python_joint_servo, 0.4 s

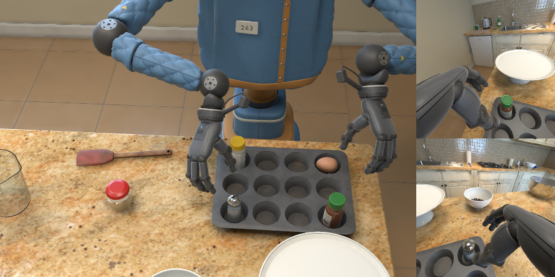R joints 90 30 -94 100 -140 75 -54, 620 -95 1052, 31 39 -87, 79 -61 0, 64, tips 17 6 124, 27 87 125, 6 87 125, -16 87 122. L joints 68 47 -56 115 38 -89 101, 580 220 1105, 30 -36 -88, -79 -62 -2, 69, tips 17 -4 124, 27 -90 125, 6 -89 125, -16 -90 121. Torso joints 413. Camera 1362 -27 2033, -66 -8 -75, -9 100 -3
right.servo_j([1.577, 0.524, -1.638, 1.740, -2.438, 1.316, -0.939])
right.gripper.move(0.064)
right.move_thumb(0.017, 0.006, 0.124)
right.move_index(0.027, 0.087, 0.125)
right.move_middle(0.006, 0.087, 0.125)
right.move_ring(-0.016, 0.087, 0.122)
left.servo_j([1.183, 0.814, -0.972, 2.002, 0.663, -1.555, 1.764])
left.gripper.move(0.069)
left.move_thumb(0.017, -0.004, 0.124)
left.move_index(0.027, -0.090, 0.125)
left.move_middle(0.006, -0.089, 0.125)
left.move_ring(-0.016, -0.090, 0.121)
torso.move(0.413)

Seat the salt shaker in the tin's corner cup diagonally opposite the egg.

right.servo_j([1.670, 0.622, -1.582, 1.861, -2.326, 1.391, -0.993])
right.gripper.move(0.065)
right.move_index(0.028, 0.087, 0.125)
left.servo_j([1.183, 0.814, -0.973, 2.001, 0.663, -1.555, 1.763])
left.move_thumb(0.017, -0.005, 0.124)
left.move_index(0.027, -0.089, 0.125)
left.move_middle(0.006, -0.090, 0.125)
